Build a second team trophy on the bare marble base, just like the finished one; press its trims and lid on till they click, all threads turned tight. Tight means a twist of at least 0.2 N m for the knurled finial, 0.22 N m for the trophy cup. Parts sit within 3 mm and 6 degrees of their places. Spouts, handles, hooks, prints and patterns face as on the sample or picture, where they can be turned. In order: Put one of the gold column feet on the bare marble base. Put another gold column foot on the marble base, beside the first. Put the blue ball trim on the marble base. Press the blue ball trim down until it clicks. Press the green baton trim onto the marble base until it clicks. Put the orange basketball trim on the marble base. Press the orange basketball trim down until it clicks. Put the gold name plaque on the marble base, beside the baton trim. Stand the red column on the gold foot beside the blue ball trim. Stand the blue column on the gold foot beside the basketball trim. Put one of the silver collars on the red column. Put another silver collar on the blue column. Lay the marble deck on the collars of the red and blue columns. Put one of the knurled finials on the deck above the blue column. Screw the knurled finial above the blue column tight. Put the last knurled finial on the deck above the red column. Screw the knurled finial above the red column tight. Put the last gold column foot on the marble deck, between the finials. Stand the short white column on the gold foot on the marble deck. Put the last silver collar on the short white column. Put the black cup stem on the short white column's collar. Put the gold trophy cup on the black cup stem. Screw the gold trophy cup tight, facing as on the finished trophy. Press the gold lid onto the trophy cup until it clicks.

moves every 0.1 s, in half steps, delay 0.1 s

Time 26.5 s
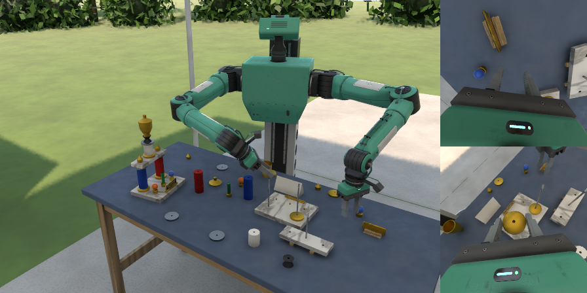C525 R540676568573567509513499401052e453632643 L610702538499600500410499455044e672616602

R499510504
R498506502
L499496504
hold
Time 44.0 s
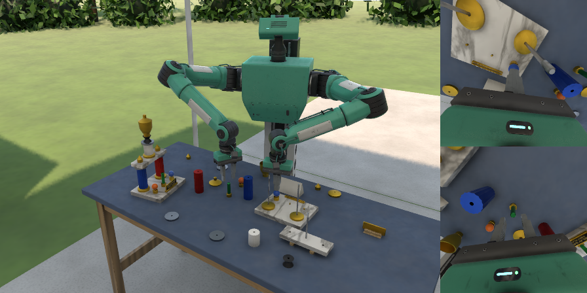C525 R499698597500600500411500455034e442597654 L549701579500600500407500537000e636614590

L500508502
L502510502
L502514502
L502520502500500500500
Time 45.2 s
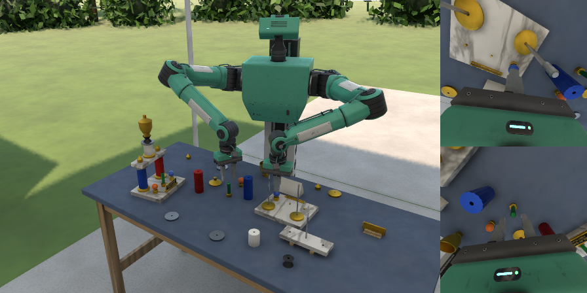C525 R499699597500600501411500455034e442598654 L549701579501600500407500537000e636615589

hold
hold
R500500502
R500504502 L503502504
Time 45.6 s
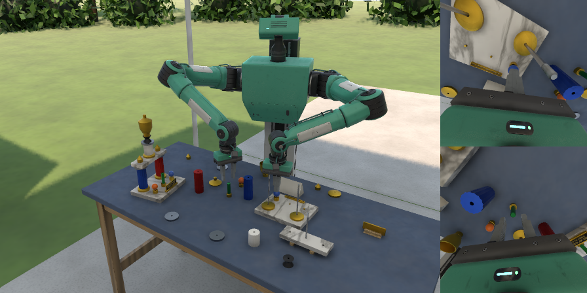C525 R499698597500600500411500455034e442597654 L549701579500600500407500537000e636615589

R500516502
R502530502
R502546502
R502554502
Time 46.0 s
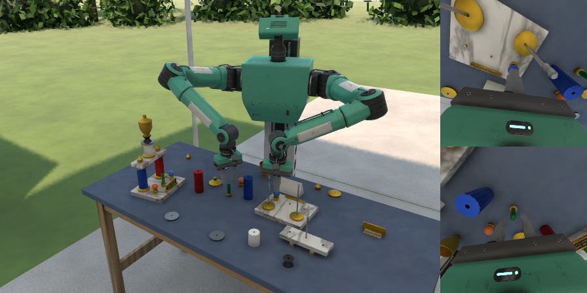C525 R499706597500600500411500455034e443601652 L549701579500600500407500537000e636615589

R503552504
R502542502
R500528502
R500516502
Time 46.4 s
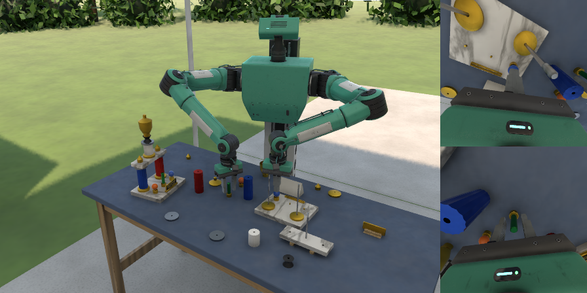C525 R500714597500600500411500455034e444607650 L549701579500600500407500537000e636615590

hold
R500500502
R500498502500500500466
hold
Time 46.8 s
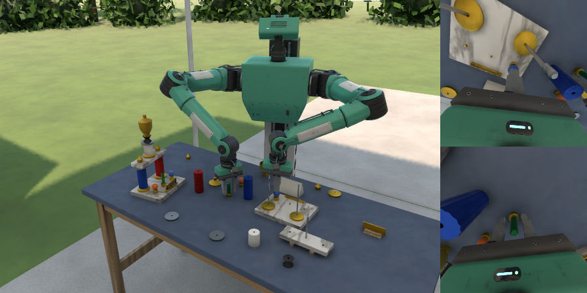C525 R500715597500600500411500455033e444607650 L549701579500600500407500537000e636615590

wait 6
R502500502
hold
hold
R502500500 L503482506
L501462506
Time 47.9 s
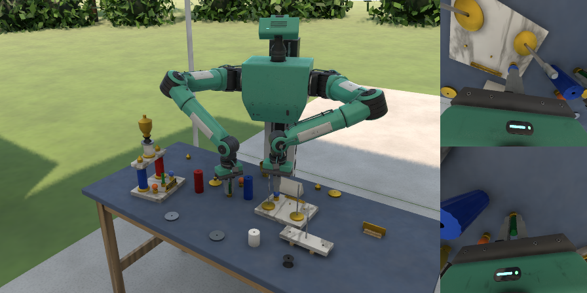C525 R500715597500600500411500455013e444607649 L549700579500600500407500537000e636615590

L498438502
L503426504e503460506
L510414512
R500496502 L521410527500500500540
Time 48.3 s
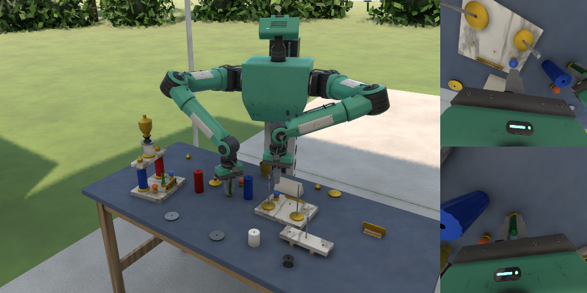C525 R500715597500600500411500455013e444607649 L550688580500600500407500537000e639606591

R501480504 L534416540500500500540
R500460502 L544422549500500498531
R502436502e498462511 L547426554e549460523
R502420502 L547424556e549460525
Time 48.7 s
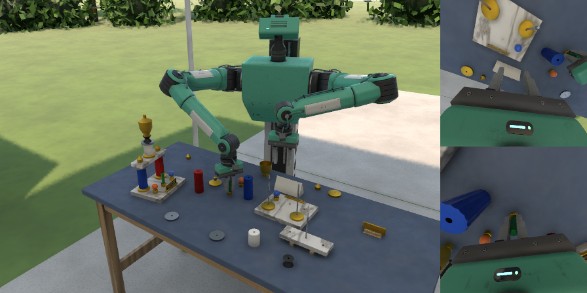C525 R500709597500600500411500455013e443602651 L557670589501600499407501538043e650598596

R511408502500498502500 L547424556e552464527
R523408504500496500500 L547428556e550470527
R545420502500492500500 L547428554e548472530
R567438502500488500500 L547426554e549474532
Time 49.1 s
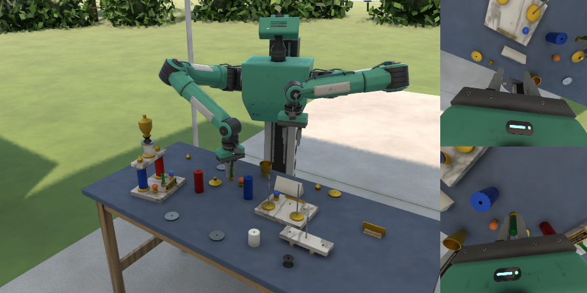C525 R504690597500600500412500453013e445592654 L568654601501600499407501538043e661590602

R590462502500484500500 L547426556e547476532
R604482499500480500500 L547428556e547476534
R606498493500480500500 L547428556e545478536
R606504480500480500500 L547428556e543480537
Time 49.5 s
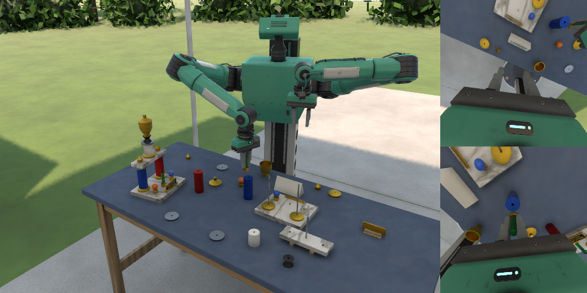C525 R526683596499600500419499441013e459590645 L579637614501600499407501538043e672585610

R597510466500478498500 L542432553e539480535
R593514452498478498500 L537436548
R582518440498480500500 L527452538502500500500
R575522431500480500500 L517468525
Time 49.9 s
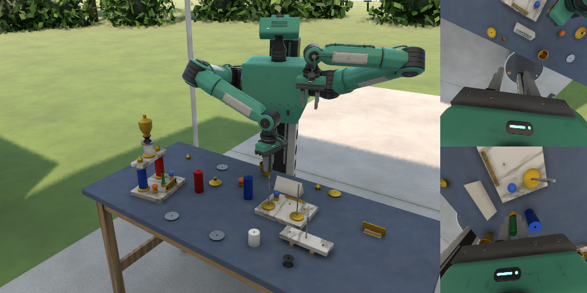C525 R544686588499600500429500430013e477597635 L587625623500600499407501538043e679581617

R567530431500482498500 L508484513
R557540436498484498500
R538558454498488500500
R523572471498494500500
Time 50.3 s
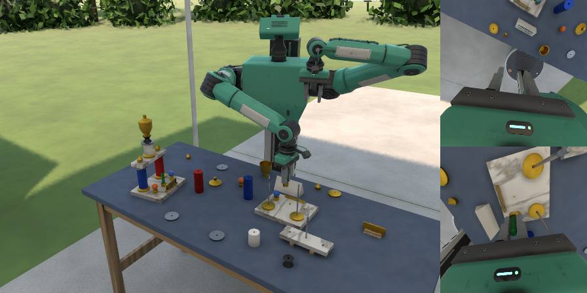C525 R559696572499600501439500421013e494610629 L589623625501600500407501538043e680581618

R508562488498498498500
R500542498
R496520501498500500500
hold
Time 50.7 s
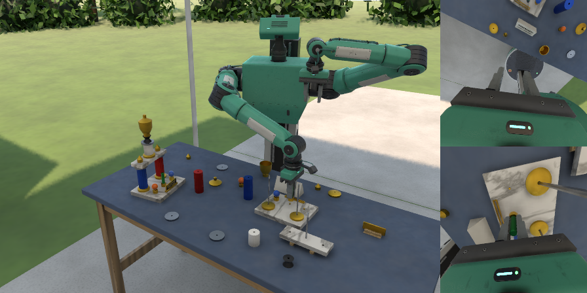C525 R560706570499600500440500420013e497617628 L589623625501600500407501538043e680581618

hold
hold
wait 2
L497498505
R496496503
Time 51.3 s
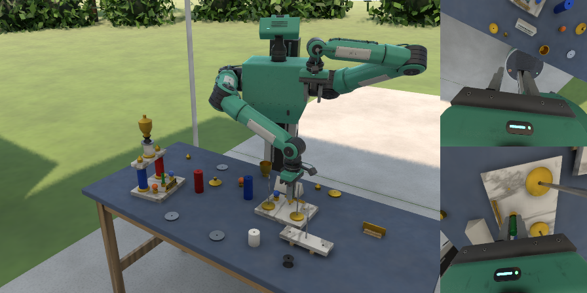C525 R560706570499600500440499420013e497617628 L589623625501600500407501538043e680581618

L497500505
hold
hold
hold
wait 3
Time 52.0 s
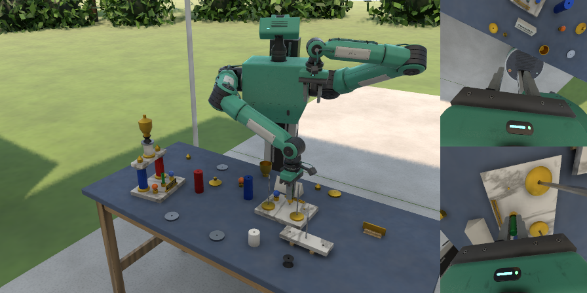C525 R560706570499600500440499420013e496617628 L589623625501600500407501538043e680581618

R498502502
R500506502
R500508500
R498508502
R498508502
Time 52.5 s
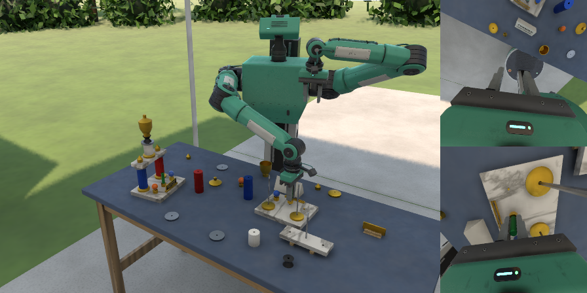C525 R560708570499600500440499420013e497618628 L589623625501600500407501538043e680581618

R498498502
hold
hold
hold
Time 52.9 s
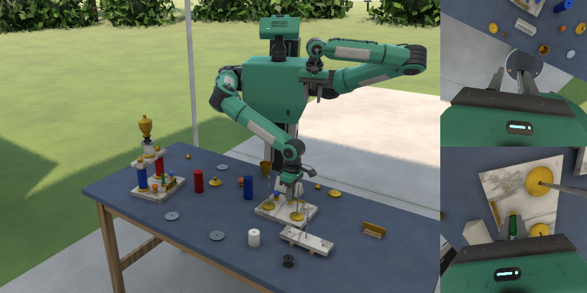C525 R560708570499600500440499420013e497618628 L589623625501600500407501538043e680581618

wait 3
R499498504
hold
R499500504
R498500502
R498500500
R500500500
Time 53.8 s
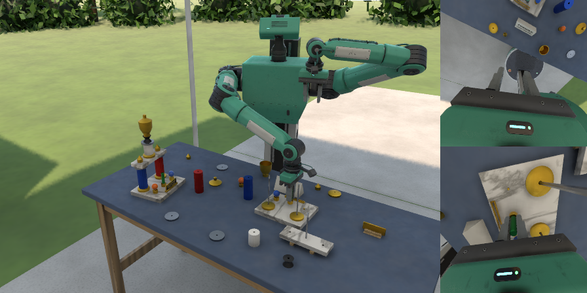C525 R560708570499600500440499420013e497618628 L589623625501600500407501538043e680581618

hold
R502500502
hold
R501500504
R499500506
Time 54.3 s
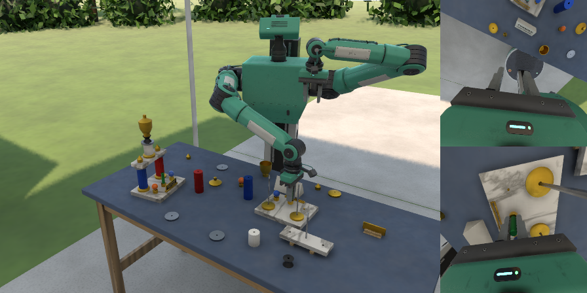C525 R560708570499600500440499420013e497618628 L589623625501600500407501538043e680581618

R497500505
hold
hold
R498502500
hold
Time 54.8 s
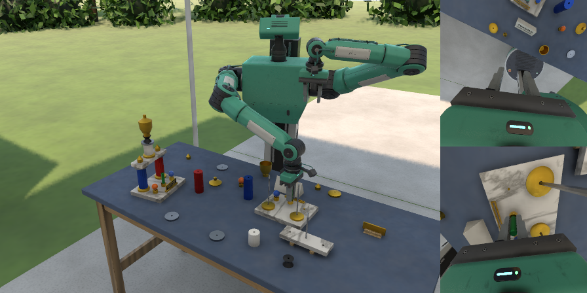C525 R560708570499600500440500420013e497618628 L589623625501600500407501538043e680581618

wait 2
R498500500
R498500498
hold
R500500500
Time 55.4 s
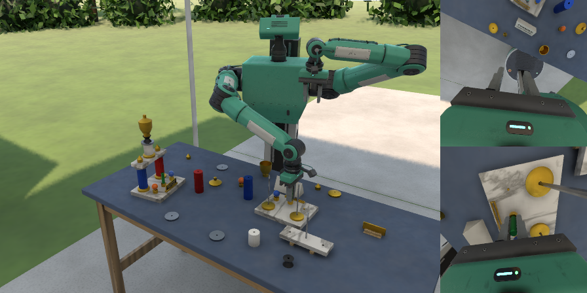C525 R560708570499600500440500420013e497618628 L589623625501600500407501538043e680581618

R502500502
R503500504
R501500506
hold
R497500507
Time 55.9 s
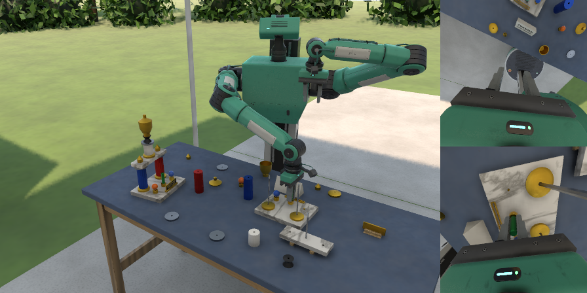C525 R561708570499600500440499420013e497618628 L589623625501600500407501538043e680581618

hold
R495500505
R494500503
R496500501
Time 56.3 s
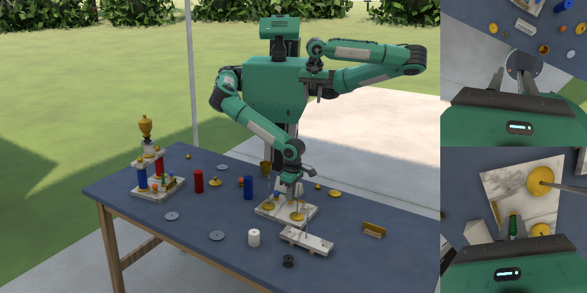C525 R560708571499600500440499420013e496618628 L589623625501600500407501538043e680581618

R496500499
R497500496
R500500498
hold
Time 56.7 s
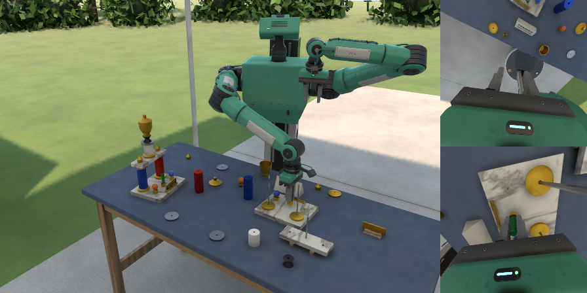C525 R560708570499600500440500420013e497619628 L589623625501600500407501538043e680581618

R502498502498500498500
hold
R500498502
hold
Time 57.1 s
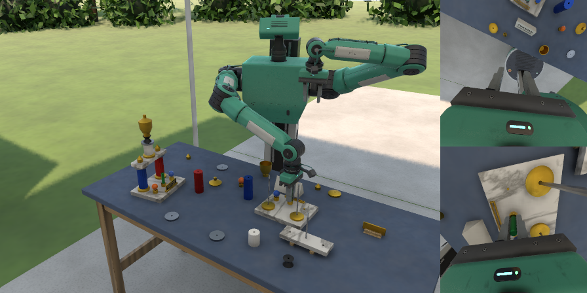C525 R560708570499600500440499420013e497618628 L589623625501600500407501538043e680581618

hold
R500500502
R500504502
R500508502
R500510502
R500508502
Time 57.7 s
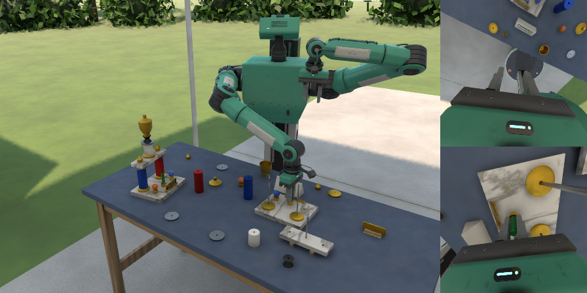C525 R560709570499600500440499420013e497619628 L589623625501600500407501538043e680581618

R500512502
R500516502
R500520502
R500524502
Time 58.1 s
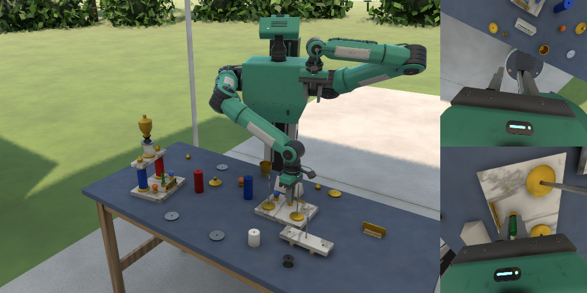C525 R560710570499600500440500420013e497620628 L589623625501600500407501538043e680581618

R500528502
R500532502
R500538502
R500542502
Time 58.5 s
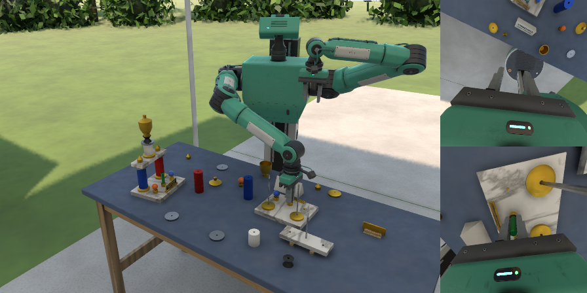C525 R560710570499600500440499420013e497620628 L589623626501600500407501538043e680581618

R500500500
hold
hold
hold
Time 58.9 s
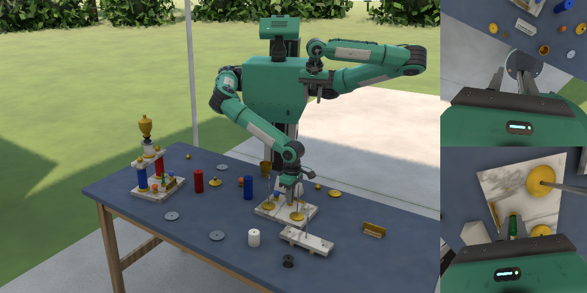C525 R560710570500600500440500420013e496620628 L589623625501600500407500538043e680581618

hold
hold
R498498502 L498500502
hold
hold
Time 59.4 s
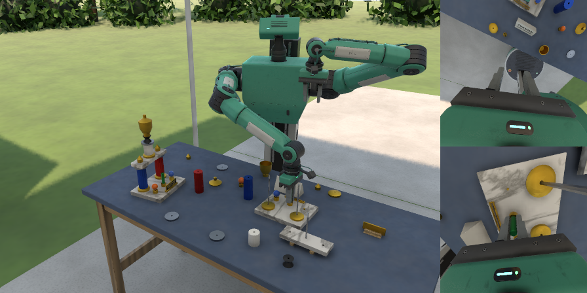C525 R560710570500600500440500420013e496620628 L589623625501600500407501538043e680581618

hold
R500498502500500500514
hold
hold
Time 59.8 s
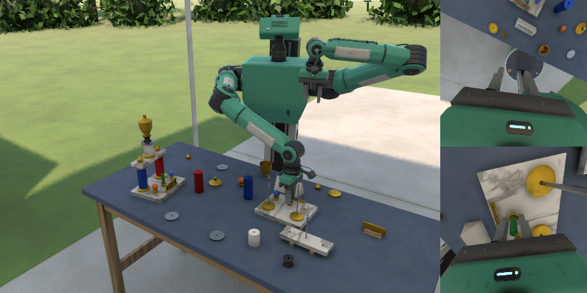C525 R560710570500600500440500420027e496620628 L589623625501600500407501538043e680581618

hold
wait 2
R498480502
R500458502
R500438502
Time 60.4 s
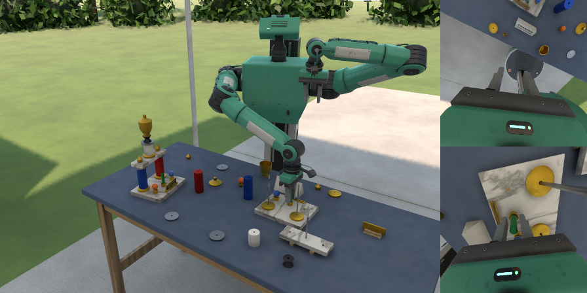C525 R560706570500600500440500420027e496617628 L589623625501600500407501538043e680581618

R499426504
R499418504
R495418507
R485432517
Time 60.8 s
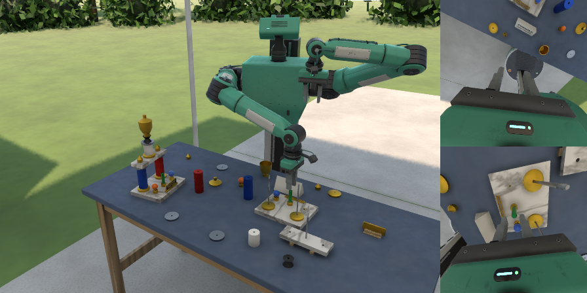C525 R560689571500600500440500420027e493608630 L589623625501600500407501538043e680581618

R474452533500498500533
R458474557
R444484573
R438492581e422466529
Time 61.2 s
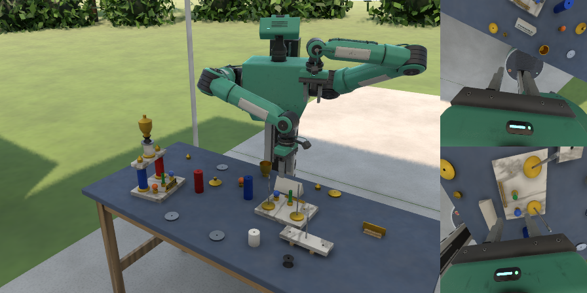C525 R550682584500600499440499420060e480599634 L589623625501600500407501538043e680581618

R434494585500498500500e423462535 L496500503
R432494584e421472537 L486512501
R428494583e420478541 L469530500500502500500
R420496574502498500500 L451548497500504500500
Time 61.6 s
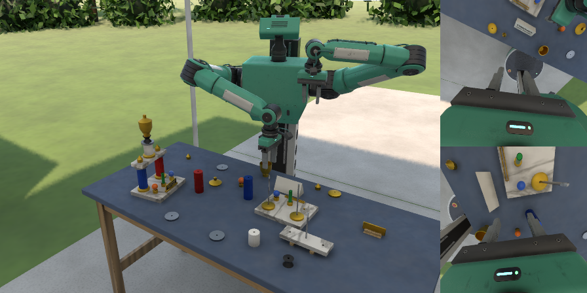C525 R536681601500600499441499419060e463592642 L584627625501600500408501538043e677581616

R414496565 L436562496500506500500
R407498556502498502500 L428572495498506500500
R402498544500498502500 L426574495498506500500e422506453
R398498531 L426574495e418510454
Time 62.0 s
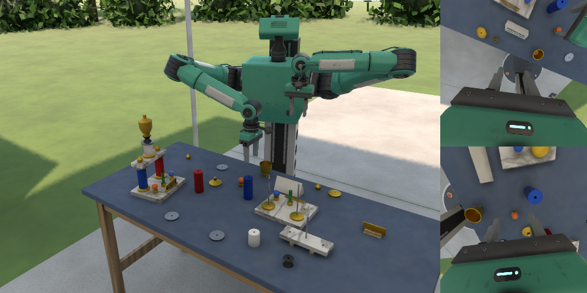C525 R516680612500600499443499418060e445590654 L569643623501600500409501542043e661582606

R395500517500498500500 L428572495500504502500e417518458
R395502503 L428574493500506502500
R395504495e443512557 L428576493498506500500
R396502489500498502500e453512551 L428574493498506500500
